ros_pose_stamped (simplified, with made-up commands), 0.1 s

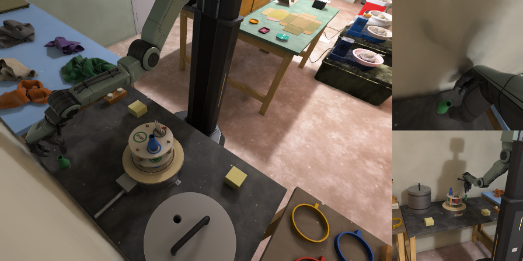R 807 18 122, 0 -1 -100, 77 -63 0, 42, tips 19 25 149, 31 87 150, 8 87 150, -13 49 79. Base. Camera 767 671 816, -49 -40 -78, -70 71 8
pose: {position: {x: 0.8068, y: 0.0178, z: 0.1224}, orientation: {x: 0.904, y: 0.428, z: -0.002, w: 0.002}}
gripper: {position: 0.0421}
thumb: {thumb_x: 0.0191, thumb_y: 0.0255, thumb_z: 0.1490}
index: {index_x: 0.0312, index_y: 0.0867, index_z: 0.1503}
middle: {middle_x: 0.0084, middle_y: 0.0866, middle_z: 0.1501}
ring: {ring_x: -0.0133, ring_y: 0.0486, ring_z: 0.0794}
base: {forward: 0.0000, left: 0.0000, turn_left: 0.000}

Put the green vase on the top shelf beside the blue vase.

pose: {position: {x: 0.8068, y: 0.0179, z: 0.1118}, orientation: {x: 0.904, y: 0.428, z: -0.001, w: 0.000}}
gripper: {position: 0.0338}
thumb: {thumb_x: 0.0196, thumb_y: 0.0305, thumb_z: 0.1485}
index: {index_x: 0.0302, index_y: 0.0827, index_z: 0.1498}
middle: {middle_x: 0.0084, middle_y: 0.0836, middle_z: 0.1496}
ring: {ring_x: -0.0133, ring_y: 0.0485, ring_z: 0.0790}
base: {forward: -0.0001, left: 0.0000, turn_left: 0.000}
